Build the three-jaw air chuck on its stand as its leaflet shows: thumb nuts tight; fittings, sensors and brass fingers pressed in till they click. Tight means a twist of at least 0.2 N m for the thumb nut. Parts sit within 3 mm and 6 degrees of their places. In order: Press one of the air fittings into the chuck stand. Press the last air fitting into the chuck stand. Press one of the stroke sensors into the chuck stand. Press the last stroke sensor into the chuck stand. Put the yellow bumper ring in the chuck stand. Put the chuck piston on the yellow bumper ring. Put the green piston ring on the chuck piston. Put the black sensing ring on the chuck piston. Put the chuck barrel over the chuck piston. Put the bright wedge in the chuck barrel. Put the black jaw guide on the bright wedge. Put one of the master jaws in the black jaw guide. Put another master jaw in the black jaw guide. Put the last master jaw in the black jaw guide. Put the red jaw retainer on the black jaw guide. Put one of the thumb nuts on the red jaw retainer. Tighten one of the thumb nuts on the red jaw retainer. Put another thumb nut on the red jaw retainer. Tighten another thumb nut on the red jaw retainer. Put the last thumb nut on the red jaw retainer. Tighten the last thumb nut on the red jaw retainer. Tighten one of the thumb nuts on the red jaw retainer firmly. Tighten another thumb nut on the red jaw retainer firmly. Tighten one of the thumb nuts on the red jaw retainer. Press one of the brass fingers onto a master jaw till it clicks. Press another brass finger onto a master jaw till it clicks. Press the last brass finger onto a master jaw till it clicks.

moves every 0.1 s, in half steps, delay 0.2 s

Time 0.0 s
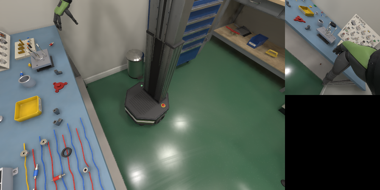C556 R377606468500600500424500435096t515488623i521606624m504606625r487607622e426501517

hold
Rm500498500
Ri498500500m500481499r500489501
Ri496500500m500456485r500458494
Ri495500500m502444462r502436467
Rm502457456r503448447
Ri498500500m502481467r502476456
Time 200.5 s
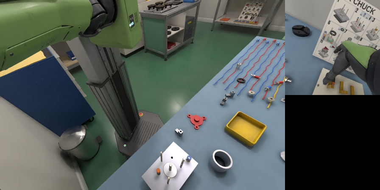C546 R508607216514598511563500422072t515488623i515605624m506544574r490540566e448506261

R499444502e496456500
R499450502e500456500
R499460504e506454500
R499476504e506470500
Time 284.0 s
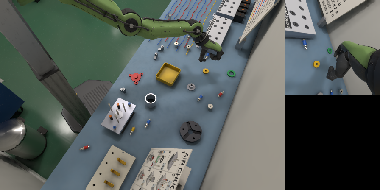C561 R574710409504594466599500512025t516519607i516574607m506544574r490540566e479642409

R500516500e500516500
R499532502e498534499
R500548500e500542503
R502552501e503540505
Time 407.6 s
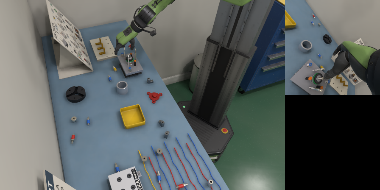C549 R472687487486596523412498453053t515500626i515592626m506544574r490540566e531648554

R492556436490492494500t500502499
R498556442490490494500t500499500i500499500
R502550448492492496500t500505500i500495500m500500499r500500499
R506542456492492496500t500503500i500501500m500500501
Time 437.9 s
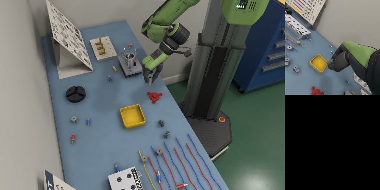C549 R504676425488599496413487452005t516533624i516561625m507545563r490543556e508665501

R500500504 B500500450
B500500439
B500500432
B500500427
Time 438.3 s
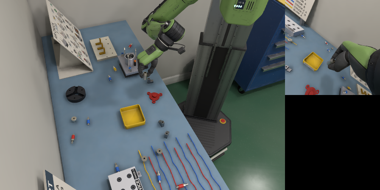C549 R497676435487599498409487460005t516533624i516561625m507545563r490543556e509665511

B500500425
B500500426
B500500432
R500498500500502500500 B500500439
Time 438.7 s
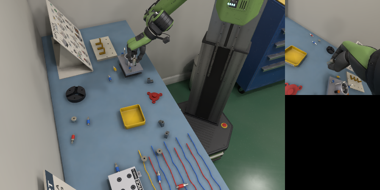C549 R485676460487599500403487480005t516533624i516561625m507545563r490543556e512665531

B500500450
R500500498500500500500 B500500463
B500500478
R500500498
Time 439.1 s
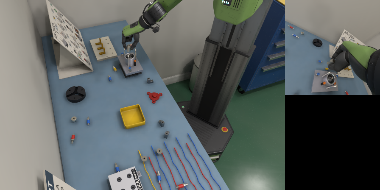C549 R479676485487599503401487500005t516533624i516561625m507545563r490543556e520665550

R500498496
hold
hold
hold
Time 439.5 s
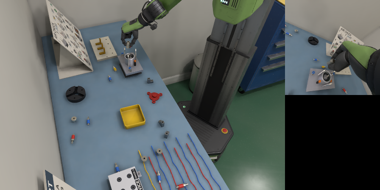C549 R478676487488599503401488503005t516533624i516561625m507545563r490543556e520665551

R500514512504504498500
R498530524508508494500
R498542532512510492500
R500544536512510492500
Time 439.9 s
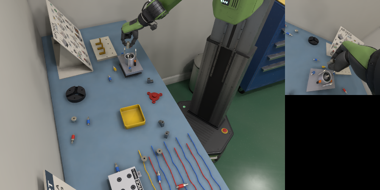C549 R478677488488599504401488503005t516533624i516561625m507545563r490543556e521665551

R502540536512510492500
R502534532512508494500
R500528526510506494500
R500522520506506496500
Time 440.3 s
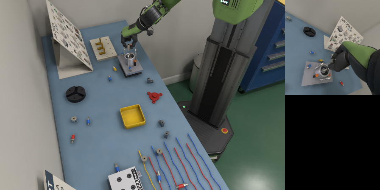C549 R479686496495599513401494510005t516533624i516561625m507545563r490543556e523664555

R502510512504504498500
R502502504
hold
hold
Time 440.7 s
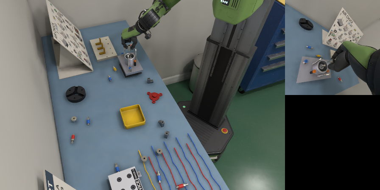C549 R479691500499598518401496513005t516533624i516561625m507545563r490543556e524663557

R500504500
R500514500e500514500
R500526500e500528500
R500526498e498530498
R500514498e500516500
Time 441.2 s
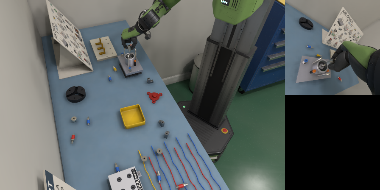C549 R479692500499598518401496513005t516533624i516561625m507545563r490543556e524664558

hold
hold
hold
hold
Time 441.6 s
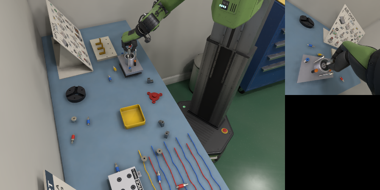C549 R479696500499598518401496513005t516533624i516561625m507545563r490543556e524668557

hold
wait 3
R500502498500502498500t500510497
R498508498500504498500
R498510498500504496500
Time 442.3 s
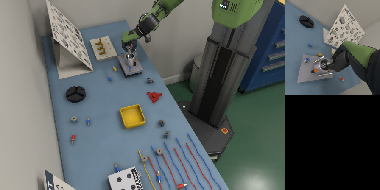C549 R479696500499598518401497514005t516533624i516561625m507545563r490543556e524669557

R500510498500500498500
R500510498500494500500
R500512500500492500500
R500512500500492500500
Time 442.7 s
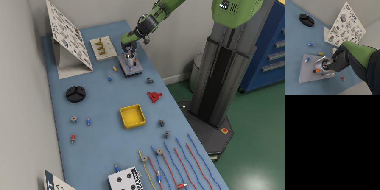C549 R479699500501598518401498514004t515533624i516561625m507545563r490543556e525669557

R500512500500494500500
R500510500500494500500
R500508500500494500500
hold
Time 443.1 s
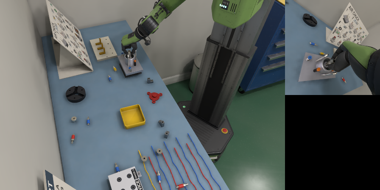C549 R479701500500598519400498509005t515533624i516561625m507545563r490543556e526669558

hold
hold
Rt503510497
hold
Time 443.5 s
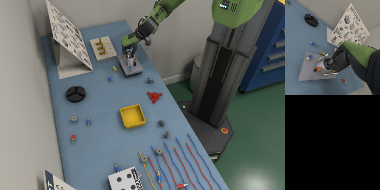C549 R479702500500598519400498507005t515533624i516560625m507545563r490543556e526669559

R500500502
hold
hold
Rt500509497i501492497
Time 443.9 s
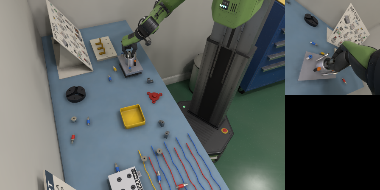C549 R479702500499598519400498507005t517533624i516560625m507545563r490543556e526669559

Rt500504499i500496499
Rt500499500i500501500
Rt500498500i500502500
Rt500497500i500503500
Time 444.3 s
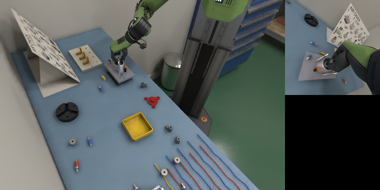C549 R476657450495598518402498482005t516532624i516561625m507545563r490543556e507624519

Rt500497500i500504500
Rt500495500i500505500m500500502r500499503
Rt499495500i499505500m500499507r500499505
R500500500500500500500t499497500i499502500m500498508r500499505
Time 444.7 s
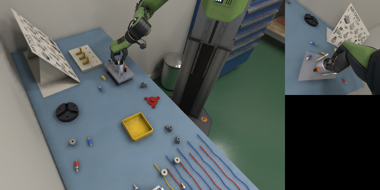C549 R475657450495598518402498482011t516529625i516565625m507545563r490543556e507624519

Rt499499500m500499507r500499506
Rm500500505r500499505
Rm500500502r500499504
Rt500501500m500500502
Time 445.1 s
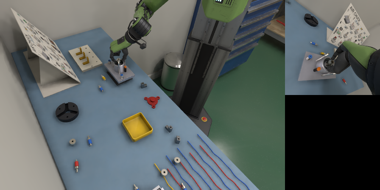C549 R475657450495598518402498482016t515525625i515568625m507543571r490541563e507624519

hold
R500498498
hold
hold
hold
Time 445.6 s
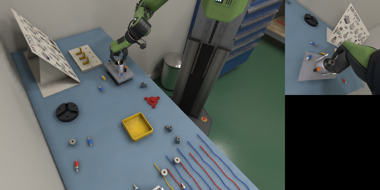C549 R475657449495598518402498482015t515526625i515568625m507543573r490541565e507624518

R500494500e500494500
R500478500e500478500
R500464500e500464500
R500458500e500458502
R500466502e500464502
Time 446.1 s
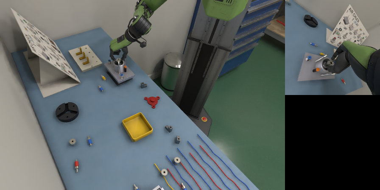C549 R475652449495598518402498482015t515526625i515568625m507543574r490541565e507620518

R500482502e500480502
hold
hold
hold
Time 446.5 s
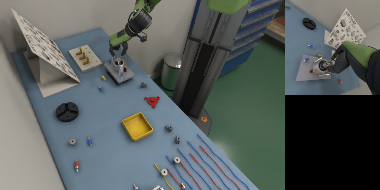C549 R475648450495598518402498482015t515526625i515568625m507543574r490541565e507615518

hold
Rt500499500i500502500m499501501
Rt499488502i500515500m499501508r500499504
Rt496466499i500534496m498521531r499505524
Rt500449489i503549488m498558540r497538547
Rt501453483i505546482m498582525r496576540
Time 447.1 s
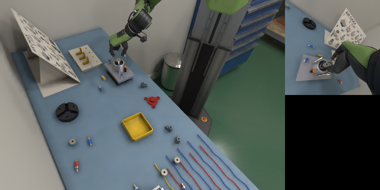C549 R475648450495598518402498482019t515524625i515572626m506543575r490540566e507615518

Rt501468482i503529485m500565506r494584514
Rt501485488i504514491m500533494r501556493
Rm500512495
Rm500506497r503507496
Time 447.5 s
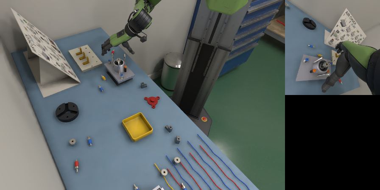C549 R475648450495598518402498482096t515469612i519625610m504618614r486606615e507615518

R495496495t500505505i500493506m500495505r501495505
R483488479498502501500t500512509i500488510m500489509r500490509
R469480461495502503500t500512509i500487510m500488509r500489509
R454470443495504503500t500510507i500494505m500495504r500496504
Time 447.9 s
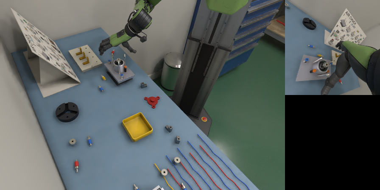C549 R475648449495598518402498482096t515465607i521629608m504629610r488628606e507615518

R446462435493504502500t500503504i500499501m500501500r500496503
R441456430493504502500t500496498i500498501m500500499
R438456429491502502500t500496497m500498502
R434464428491500502500t500499498
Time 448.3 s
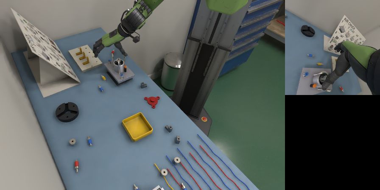C549 R465641436493599514401495485096t515477618i521618617m504619618r488618615e502617501

R427480430492500500500t500503501m500498502
R422500433492500498500t500504502
R421518437492498498500t500504502i500497502m500498501
R422532441492496498500t500501501i500500501m500499500
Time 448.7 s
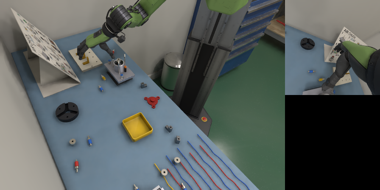C549 R452635423494599509401495486096t515475616i521616618m504617620r488616616e499616488

R425542444492494498500
R431546448492494498500i500501499
R438548449492494498500m500501500
R444548451492494498500
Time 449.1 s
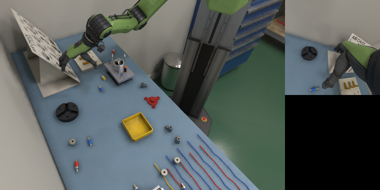C549 R436641409497600504401497484096t515478618i521615619m504615620r488616616e497613474

R454548453492492498500
R464548454492492500500
R474546456492492500500
R483540463492492498500
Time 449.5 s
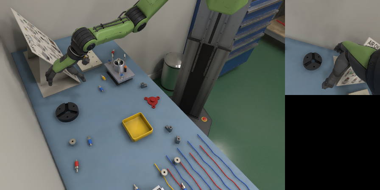C549 R423652397500600499402500479096t515478618i521615618m504616620r488616616e495606458

R492534467494492499500
R499530473494494499500
R501522478496494501500
R502516482496494501500
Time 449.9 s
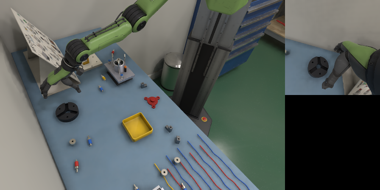C549 R420660388502600494404500473096t515478618i521615618m504616620r488616616e495599449

R503512486
hold
hold
R500498502500500500500
